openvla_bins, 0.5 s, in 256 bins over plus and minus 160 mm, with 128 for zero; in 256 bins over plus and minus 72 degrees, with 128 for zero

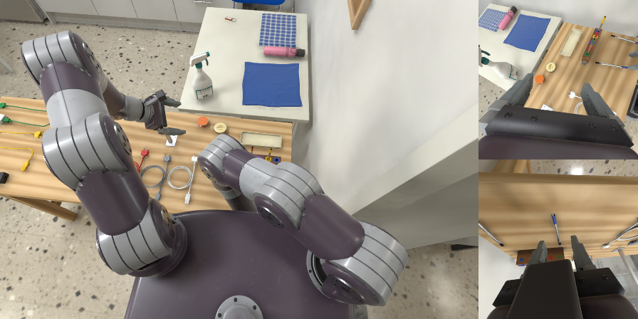R 16 148 948, -6 -9 99, -99 10 -5, 50. L -212 -144 854, 58 2 81, 20 97 -16, 94. Camera 984, 0 -45 -89

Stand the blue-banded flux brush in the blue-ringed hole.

129 145 158 128 128 128 64 128 128 128 128 128 128 255
